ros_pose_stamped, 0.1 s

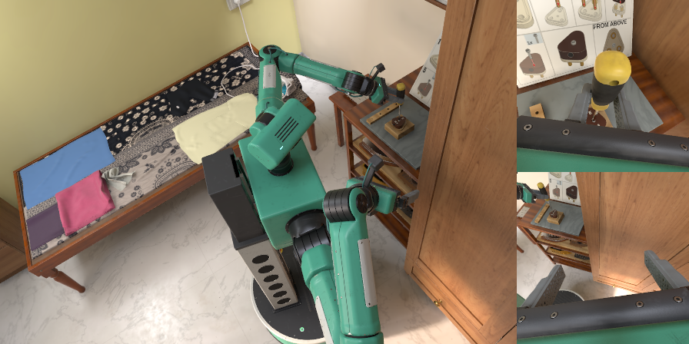R 284 -246 549, 68 39 -62, 61 -78 17, 110. L 596 323 215, 81 -24 -54, -29 -96 0, 31. Base. Camera 25 -734 1391, -4 62 -78, 95 -23 -23
right_pose: {position: {x: 0.2840, y: -0.2457, z: 0.5486}, orientation: {x: -0.839, y: -0.326, z: -0.431, w: 0.067}}
right_gripper: {position: 0.1100}
left_pose: {position: {x: 0.5963, y: 0.3228, z: 0.2150}, orientation: {x: 0.867, y: -0.127, z: 0.476, w: 0.071}}
left_gripper: {position: 0.0310}
base: {forward: 0.0000, left: 0.0000, turn_left: 0.000}

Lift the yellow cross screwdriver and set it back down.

right_pose: {position: {x: 0.2842, y: -0.2454, z: 0.5488}, orientation: {x: -0.839, y: -0.326, z: -0.431, w: 0.067}}
left_pose: {position: {x: 0.5967, y: 0.3232, z: 0.2113}, orientation: {x: 0.863, y: -0.166, z: 0.468, w: 0.095}}
left_gripper: {position: 0.0000}
